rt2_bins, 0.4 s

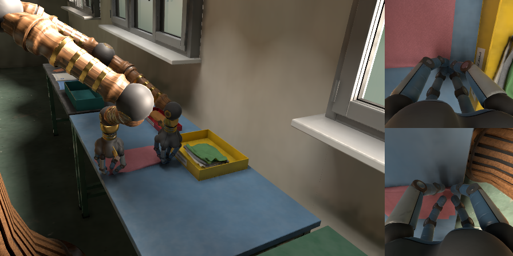R 416 -55 34, 0 18 -98, -71 69 13, 28, tips 0 -27 178, 20 0 179, 0 21 179, -22 0 179. L 695 -53 25, 0 21 -98, 71 69 15, 2, tips 0 10 181, 14 2 178, 1 -12 181, -10 -1 183. Base. Camera 104 -1315 808, 46 79 -40, 88 -48 6

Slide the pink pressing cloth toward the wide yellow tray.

0 128 129 133 121 128 128 177 128 124 128 132 128 127 128 133 127 124 128 127 128 128 128 128 128 128 255 128 128 128 128 128 128 128 128 128 128 128 128 128 128 128
